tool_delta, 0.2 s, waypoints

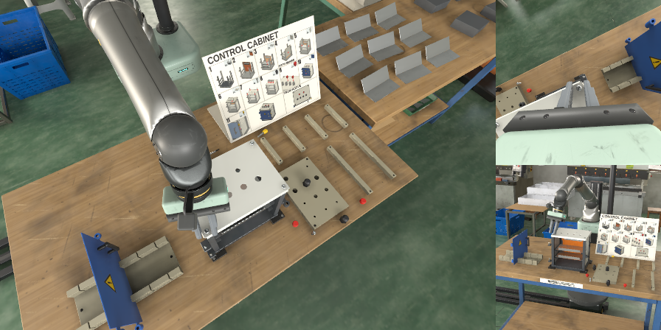R -77 509 121, 7 93 -36, -98 0 -20, 21. Base. Camera 750, 2 88 47, 100 -2 0

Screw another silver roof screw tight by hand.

R500500500517500458500 B500500500
